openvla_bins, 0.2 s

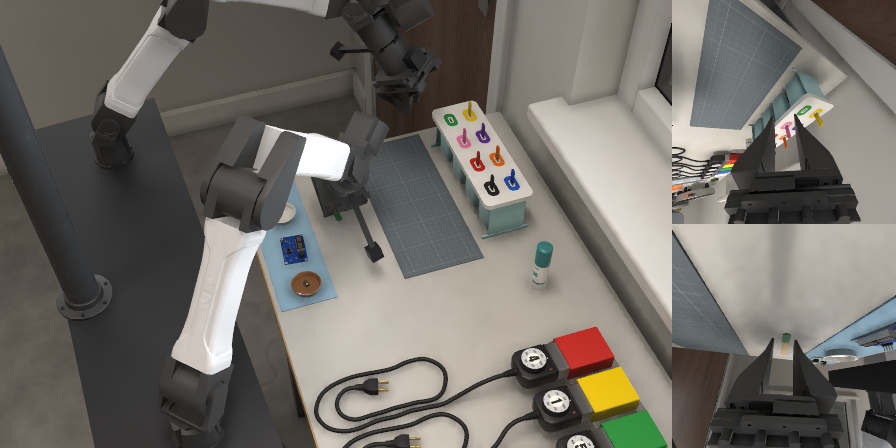R 3 -25 1571, -18 7 98, -93 32 -19, 27. L 126 -209 1567, 55 64 54, 51 -77 39, 27. Camera 1171, -5 -66 -75

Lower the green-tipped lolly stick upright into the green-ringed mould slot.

128 129 113 124 128 131 91 127 129 128 128 127 130 91
